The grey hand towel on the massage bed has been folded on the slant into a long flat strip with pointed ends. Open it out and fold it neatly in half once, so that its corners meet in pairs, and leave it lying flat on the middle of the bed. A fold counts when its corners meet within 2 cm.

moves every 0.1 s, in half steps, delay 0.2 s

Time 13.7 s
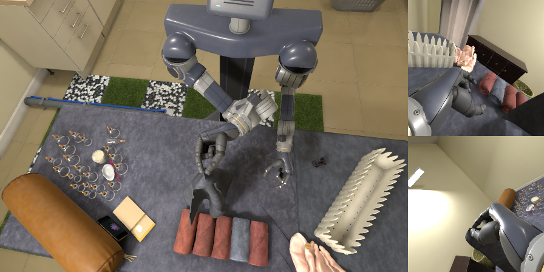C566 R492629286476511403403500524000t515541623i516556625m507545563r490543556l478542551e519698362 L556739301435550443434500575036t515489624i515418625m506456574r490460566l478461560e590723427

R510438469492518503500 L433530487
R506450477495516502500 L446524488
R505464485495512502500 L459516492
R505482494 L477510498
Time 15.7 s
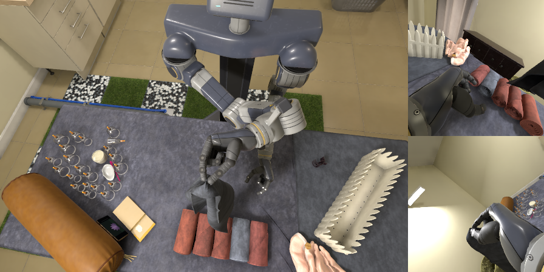C566 R494611278459503409409500541000t515541623i516556625m507545563r490543556l478542551e519676351 L538747297435550443434500575037t515489624i515418625m506456574r490460566l478461560e577730421

hold
hold
hold
hold
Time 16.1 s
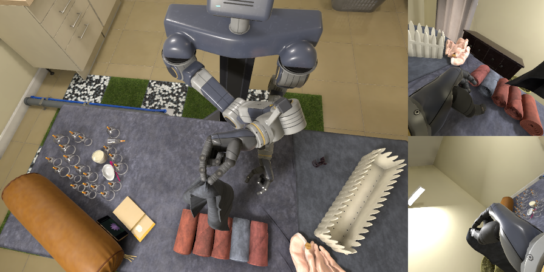C566 R494611278459503409409500541000t515541623i516556625m507545563r490543556l478542551e519676351 L538747297435550443434500575037t515489624i515418625m506456574r490460566l478461560e577730421

hold
hold
hold
hold
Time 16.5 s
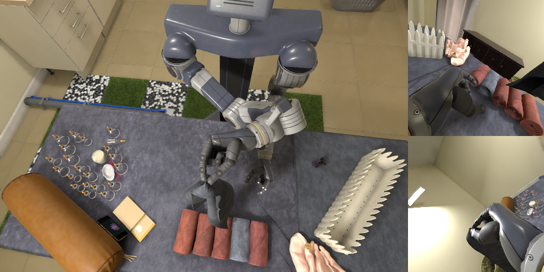C566 R494611278459503409409500541000t515541623i516556625m507545563r490543556l478542551e519676351 L538747297435550443434500575037t515489624i515418625m506456574r490460566l478461560e577730421

hold
hold
hold
hold
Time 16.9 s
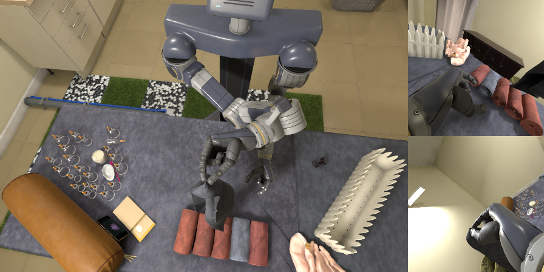C566 R494611278459503409409500541000t515541623i516556625m507545563r490543556l478542551e519676351 L538747297435550443434500575037t515489624i515418625m506456574r490460566l478461560e577730421

hold
hold
hold
hold
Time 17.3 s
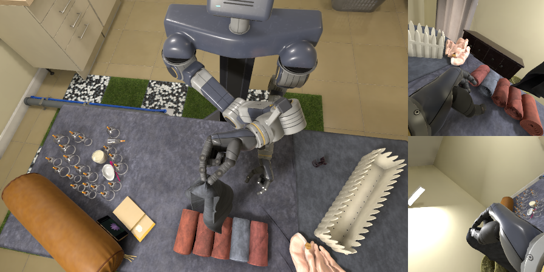C566 R494611278459503409409500541000t515541623i516556625m507545563r490543556l478542551e519676351 L538747297435550443434500575037t515489624i515418625m506456574r490460566l478461560e577730421

hold
hold
hold
hold
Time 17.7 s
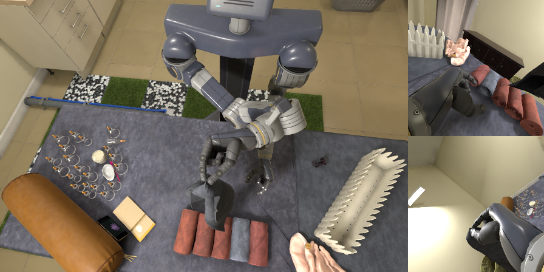C566 R494611278459503409409500541000t515541623i516556625m507545563r490543556l478542551e519676351 L538747297435550443434500575037t515489624i515418625m506456574r490460566l478461560e577730421

hold
hold
hold
hold
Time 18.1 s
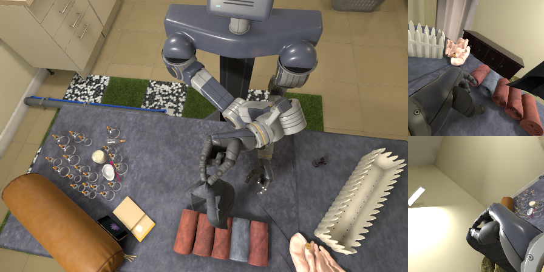C566 R494611278459503409409500541000t515541623i516556625m507545563r490543556l478542551e519676351 L538747297435550443434500575037t515489624i515418625m506456574r490460566l478461560e577730421

hold
hold
hold
hold
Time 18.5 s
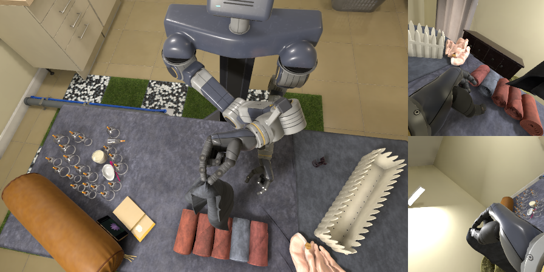C566 R494611278459503409409500541000t515541623i516556625m507545563r490543556l478542551e519676351 L538747297435550443434500575037t515489624i515418625m506456574r490460566l478461560e577730421

hold
hold
hold
hold
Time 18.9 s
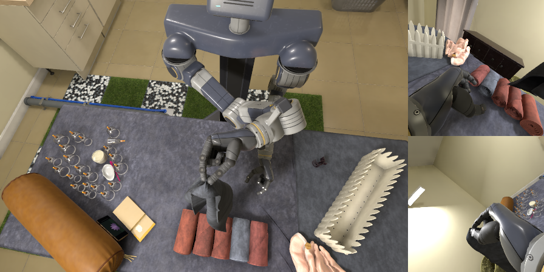C566 R494611278459503409409500541000t515541623i516556625m507545563r490543556l478542551e519676351 L538747297435550443434500575037t515489624i515418625m506456574r490460566l478461560e577730421

hold
hold
hold
hold
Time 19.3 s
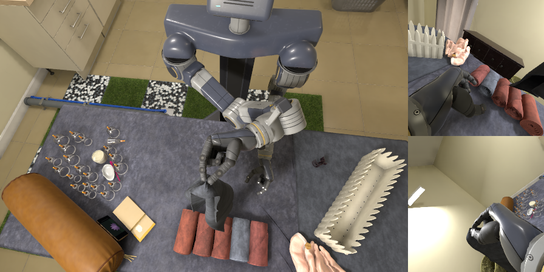C566 R494611278459503409409500541000t515541623i516556625m507545563r490543556l478542551e519676351 L538747297435550443434500575037t515489624i515418625m506456574r490460566l478461560e577730421

hold
hold
hold
hold
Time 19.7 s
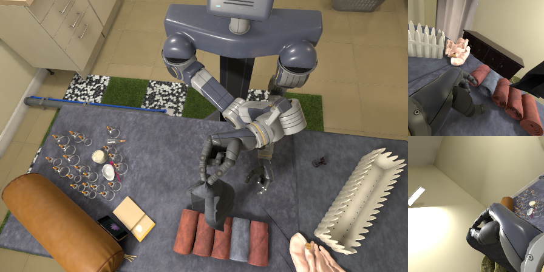C566 R494611278459503409409500541000t515541623i516556625m507545563r490543556l478542551e519676351 L538747297435550443434500575037t515489624i515418625m506456574r490460566l478461560e577730421

hold
hold
hold
hold
hold
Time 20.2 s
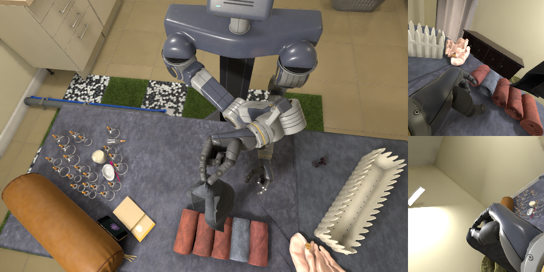C566 R494611278459503409409500541000t515541623i516556625m507545563r490543556l478542551e519676351 L538747297435550443434500575037t515489624i515418625m506456574r490460566l478461560e577730421

hold
hold
hold
hold
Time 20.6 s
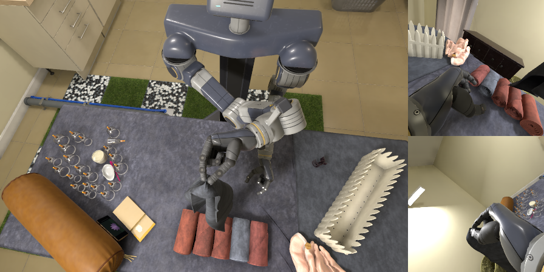C566 R494611278459503409409500541000t515541623i516556625m507545563r490543556l478542551e519676351 L538747297435550443434500575037t515489624i515418625m506456574r490460566l478461560e577730421

hold
hold
hold
hold
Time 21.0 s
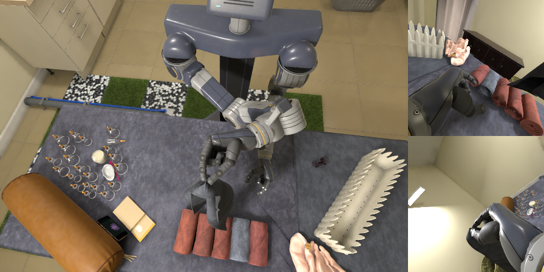C566 R494611278459503409409500541000t515541623i516556625m507545563r490543556l478542551e519676351 L538747297435550443434500575037t515489624i515418625m506456574r490460566l478461560e577730421

hold
hold
hold
hold
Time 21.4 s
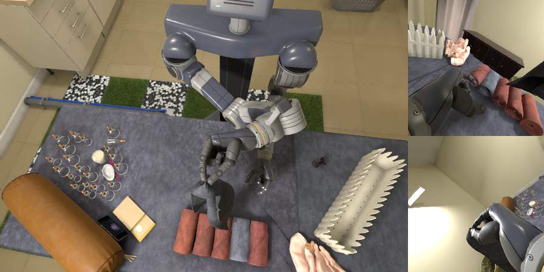C566 R494611278459503409409500541000t515541623i516556625m507545563r490543556l478542551e519676351 L538747297435550443434500575037t515489624i515418625m506456574r490460566l478461560e577730421

hold
hold
hold
hold
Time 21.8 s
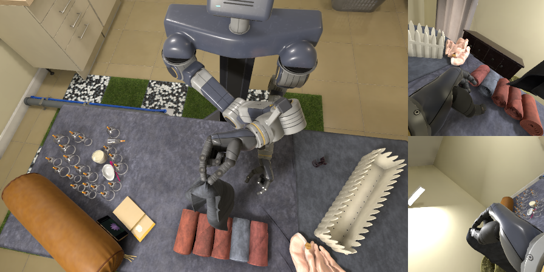C566 R494611278459503409409500541000t515541623i516556625m507545563r490543556l478542551e519676351 L538747297435550443434500575037t515489624i515418625m506456574r490460566l478461560e577730421

hold
hold
hold
hold
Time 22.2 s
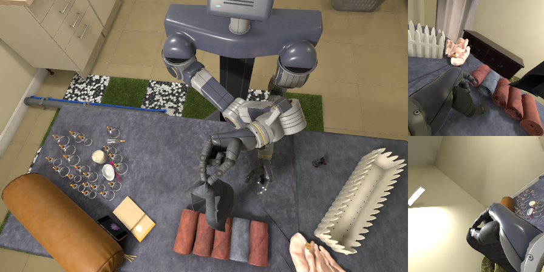C566 R494611278459503409409500541000t515541623i516556625m507545563r490543556l478542551e519676351 L538747297435550443434500575037t515489624i515418625m506456574r490460566l478461560e577730421

hold
hold
hold
hold
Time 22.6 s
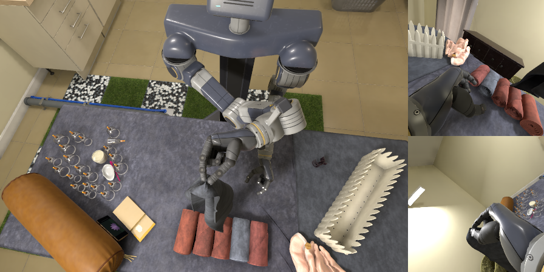C566 R494611278459503409409500541000t515541623i516556625m507545563r490543556l478542551e519676351 L538747297435550443434500575037t515489624i515418625m506456574r490460566l478461560e577730421

L502502486500508500500t500498500i500501500
L503502469500518500500t500494500i501505500r500500499l500500499
L503500455500526500500t500498500i500501500r500500499l501500500
L503500446500528500500i500501500r501500500
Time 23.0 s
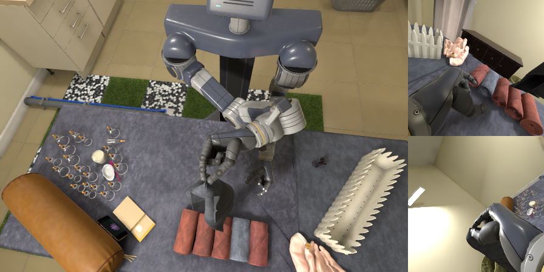C566 R494611278459503409409500541000t515541623i516556625m507545563r490543556l478542551e519676351 L538747295432550446437500578035t515488624i515418625m506456574r490460566l478461560e579731419

L497500439499530502500i500499500r500500501
L495500438499530502500
L493500439497530501500
L492500441497530501500
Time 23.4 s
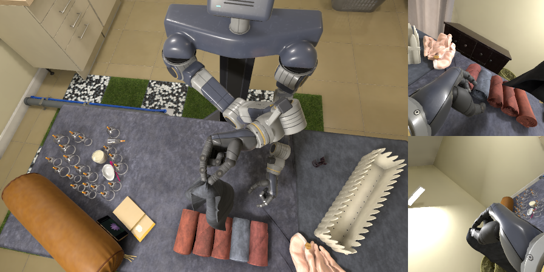C566 R494611278459503409409500541000t515541623i516556625m507545563r490543556l478542551e519676351 L538747283422549462456499590033t515486624i515420625m506456574r490460566l479461559e582736404

L489500447498528499500
L485502451498526499500
L478504452500526500500e428478398
L472504452500526500500e445472400
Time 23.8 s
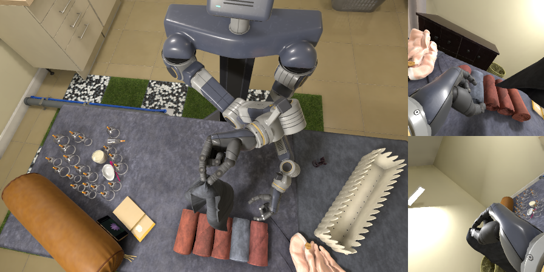C566 R494611278459503409409500541000t515541623i516556625m507545563r490543556l478542551e519676351 L535747269414548482479500598033t515486624i515420625m506456574r490460567l479461560e559738380

L465506451500524500500e464468406
L464508455500522500500
L467504463498520499500
L475504473498516499500
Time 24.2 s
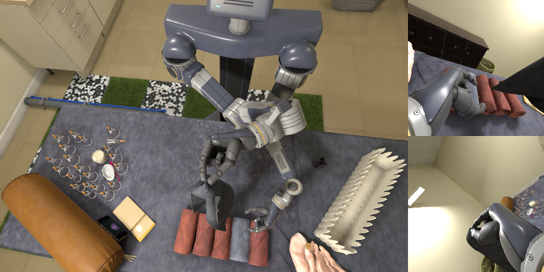C566 R494611278459503409409500541000t515541623i516556625m507545563r490543556l478542551e519676351 L528748259412547498498500600033t515486624i515420625m506456574r490460567l479461560e550731360

L487502485
hold
hold
L497500503500500500500
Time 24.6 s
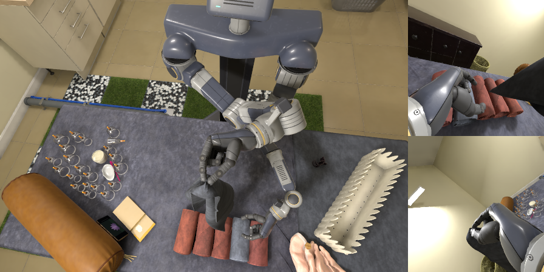C566 R494611278459503409409500541000t515541623i516556625m507545563r490543556l478542551e519676351 L525749255412547505505500600033t515486624i515420625m506456574r490460567l479461560e550728353

hold
hold
R497496503 L493498501495500502500
R498490504 L485496500487502505500
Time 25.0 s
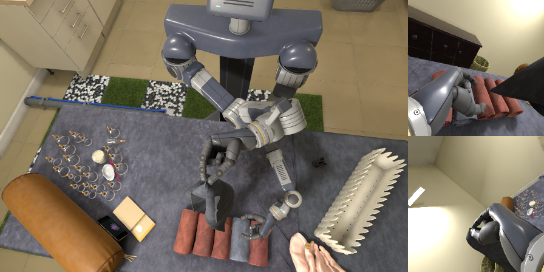C566 R494611278459503409409500541000t515541623i516556625m507545563r490543556l478542551e519676351 L525749255412547505505500600033t515486624i515420625m506456574r490460567l479461560e550728353

R498488504 L482496501484502506500
R498488504 L482494501484500506500
R497488503 L482494501486500507500
R497488503 L482496501485502509500
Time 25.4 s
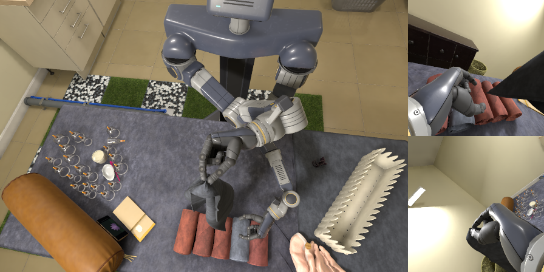C566 R494609278459503409409500541000t515541623i516556625m507545563r490543556l478542551e519674351 L522747255410544501506509599033t515486624i515420625m506456574r490460567l479461560e549728354

R498488504 L481496502483502508500
R498488504 L482494501484502506500
R497486505 L482494501484502506500
R498488504 L483492499484500506500
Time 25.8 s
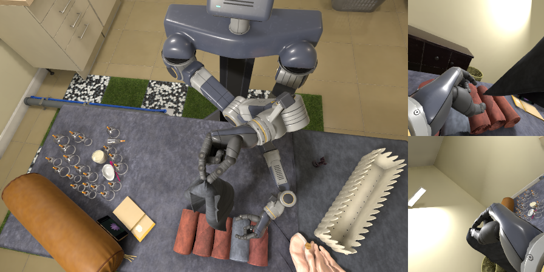C566 R494606278459503409409500541000t515541623i516556625m507545563r490543556l478542551e519672350 L518746254408539498507521597033t515486624i515420625m506456574r490460567l479461560e548729355

R498488504 L482494501486500507500
R498488504 L482494501486502507500
R498488504 L482494501483502508500
R497488503 L482494501483502508500
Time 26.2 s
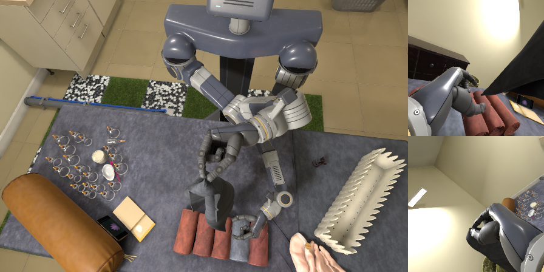C566 R494603278459503409409500541000t515541623i516556625m507545563r490543556l478542551e519669350 L514744254406534494506532594033t515486624i515420625m506456574r490460567l479461560e547728355

R497488503 L482494501486502507500
R498490504e502480501 L487494500489500506500
Re504484502 L493498501492500503500
hold
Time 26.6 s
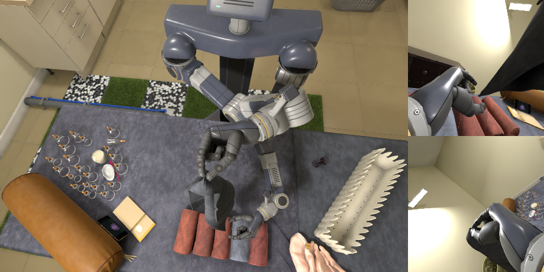C566 R494600277459503409409500541000t515541623i516556625m507545563r490543556l478542551e519666350 L510742253404528491505544590033t515486624i515420625m506456574r490460567l479461560e546727353

hold
R497500503
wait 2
R497500505
hold
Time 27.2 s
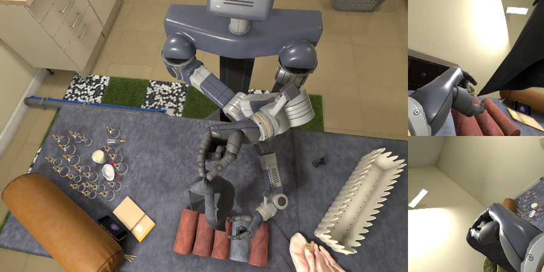C566 R494600278459503409409500541000t515541623i516556625m507545563r490543556l478542551e519665350 L510742253404527491505546589033t515486624i515420625m506456574r490460567l479461560e546727353

R497500505
hold
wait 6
L485502500t500499500i500501500r500500499
L472504498t500494500i500506500m500500499l500500499
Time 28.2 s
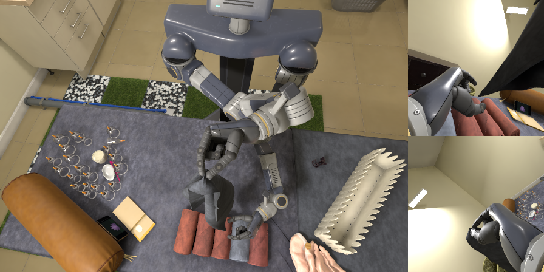C566 R494600278459503409409500541000t515541623i516556625m507545563r490543556l478542551e519665350 L510742253404527491505545589033t515486624i515420625m506456574r490460567l479461560e546727353

L466506498t500497500i500503500m500500501l500501500
L467506496t500496500i500503500m500501500
L469504497t500491499i500508499m500500498r500500498l500500499
L472506498t500498500i500502500m500500499r500500501l500499500
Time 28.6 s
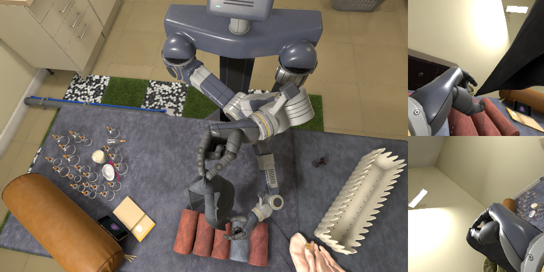C566 R494600278459503409409500541000t515541623i516556625m507545563r490543556l478542551e519665350 L505743253404527491505545589028t515483624i515424625m506456574r490460566l479461559e545726353

L483504499t500494499i500507499m500500499r500500499l500499499
Lt500504501i500497501m500500502r500500501l500500501
hold
Lt500499501i500502501
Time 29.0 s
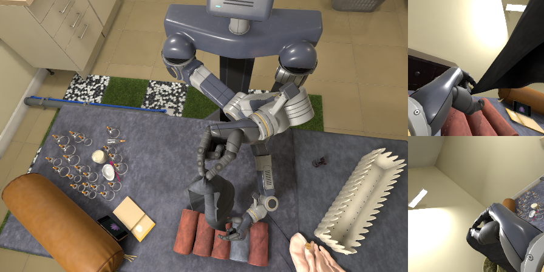C566 R494600278459503409409500541000t515541623i516556625m507545563r490543556l478542551e519665350 L500744252404527491505545589019t515477624i515429625m506457573r490460565l479460559e543725352

Lt500495500i500505500
Lt500493500i500506500
Lt500494500i500506500
Lt500495500i500506500
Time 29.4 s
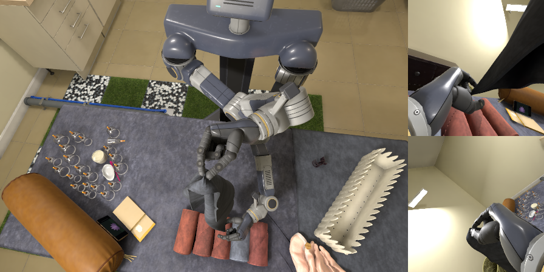C566 R494600278459503409409500541000t515541623i516556625m507545563r490543556l478542551e519665350 L500744252404527491505545589018t515477625i515430626m506457574r490460566l478461560e543725352

Lt500495500i500506500
Lt499495500i500507500
Lt499495500i500507500
Lt500495500i501507500
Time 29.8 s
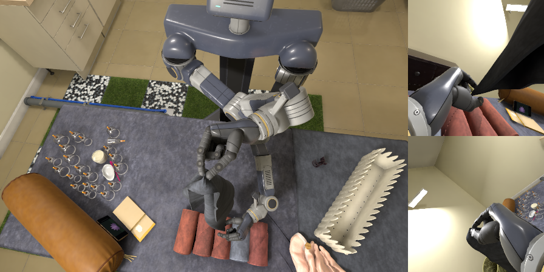C566 R494600278459503409409500541000t515541623i516556625m507545563r490543556l478542551e519665350 L500744252404527491505545589008t515470625i516437626m506457574r490460566l478461560e543725352

Lt500495500i501507500
Lt500494499i501507499
Lt500494500i501507499
Lt500495500i501507498
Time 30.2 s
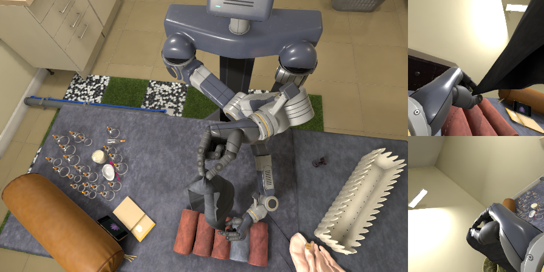C566 R494600278459503409409500541000t515541623i516556625m507545563r490543556l478542551e519665350 L500744252404527491505545589000t515464625i516445626m506457574r490460566l478461560e543725352

Lt500495500
Lt500492499
Lt500494499i500501500
Lt501491497i501508498m500500499r500500499l501500499
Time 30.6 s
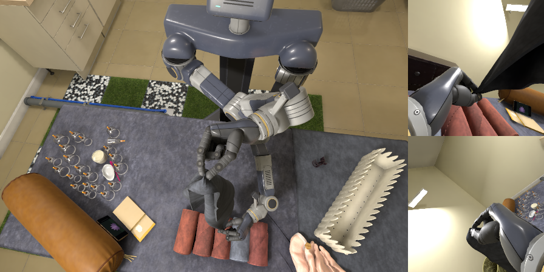C566 R494600278459503409409500541000t515541623i516556625m507545563r490543556l478542551e519665350 L500744252404527491505545589000t514461626i517448626m506457574r490460566l478461560e543725352

Lt502485495i503514495m500500497r500500497l501500497
Lt502482493i503517493
Lm500500497r500500497l501500497
Lm500500497r500500497l501500498
Lm500500497l500500498
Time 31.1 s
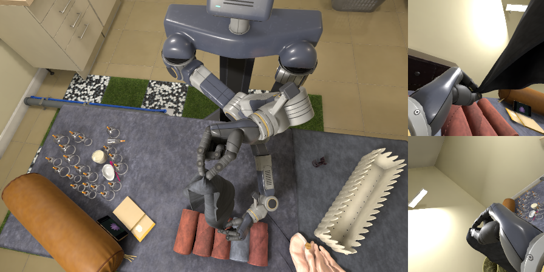C566 R494600278459503409409500541000t515541623i516556625m507545563r490543556l478542551e519665350 L500744252404527491505545589000t516460625i519449626m506457572r490460564l479461557e543725352

Lm500500497r500500497l500500498
Lt504487495m500500497l500500498
Lm500500497r500499497l500499498
Lm500500497l500499498
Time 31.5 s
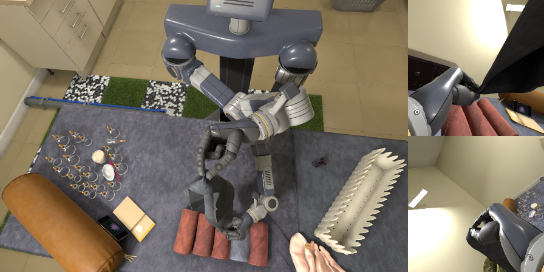C566 R494600278459503409409500541000t515541623i516556625m507545563r490543556l478542551e519665350 L500744252404527491505545589000t512455623i521451625m506457569r490460561l479461555e543725352

Lm500500497r500499498
Lm500499498r500499498l500499499
Lm500499498l500499499
Lm500499499r499499499
Lr499498499l500499499
